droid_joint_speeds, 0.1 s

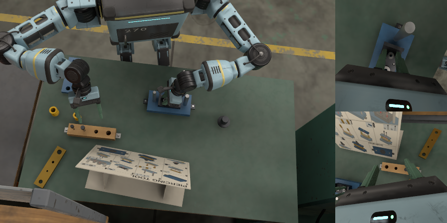R joints 101 69 -75 134 -117 80 61, 461 -280 1070, 58 5 -81, 8 -100 0, 71. L joints 95 36 -93 120 -100 64 -14, 367 41 914, -5 -38 -93, -99 13 0, 25. Torso joints 467. Base. Camera 931 -120 2349, -33 11 -94, 16 99 5

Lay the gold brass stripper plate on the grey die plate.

[-0.03, 0.23, 0.04, -0.34, 0.47, -0.42, -1.11, 0.40, 0.18, 0.05, 0.16, 0.18, 0.14, 0.16, 0.29, 0.78, 0.000, 0.000, 0.000, 0.00]
